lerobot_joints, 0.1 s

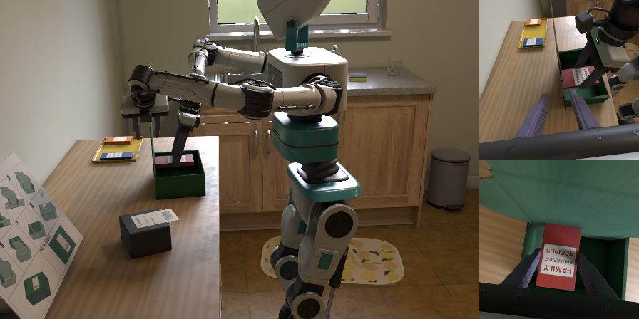R joints 104 5 -102 89 86 -78 86, 494 41 109, 31 0 -95, -1 -100 0, 76. L joints 101 39 -91 62 132 -83 -66, 576 155 237, -1 -64 -77, -100 1 0, 45. Torso joints 392. Base. Camera 562 1748 727, -15 -93 -35, -98 17 -2
{"right_j1.pos": 103.7, "right_j2.pos": 4.9, "right_j3.pos": -102.3, "right_j4.pos": 89.3, "right_j5.pos": 85.8, "right_j6.pos": -77.6, "right_j7.pos": 86.1, "right_grip.pos": 59, "left_j1.pos": 101.4, "left_j2.pos": 39.1, "left_j3.pos": -91.4, "left_j4.pos": 62.4, "left_j5.pos": 131.6, "left_j6.pos": -82.8, "left_j7.pos": -66.0, "left_grip.pos": 35, "t1.pos": 392.3, "forward.pos": 0.0, "left.pos": 0.0, "turn_left.pos": 0.0}

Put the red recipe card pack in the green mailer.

{"right_j1.pos": 102.2, "right_j2.pos": 4.2, "right_j3.pos": -103.3, "right_j4.pos": 89.8, "right_j5.pos": 84.1, "right_j6.pos": -76.6, "right_j7.pos": 87.6, "right_grip.pos": 57, "left_j1.pos": 101.3, "left_j2.pos": 39.0, "left_j3.pos": -91.4, "left_j4.pos": 62.3, "left_j5.pos": 131.6, "left_j6.pos": -82.8, "left_j7.pos": -66.1, "left_grip.pos": 35, "t1.pos": 392.3, "forward.pos": 0.2, "left.pos": 0.0, "turn_left.pos": 0.0}
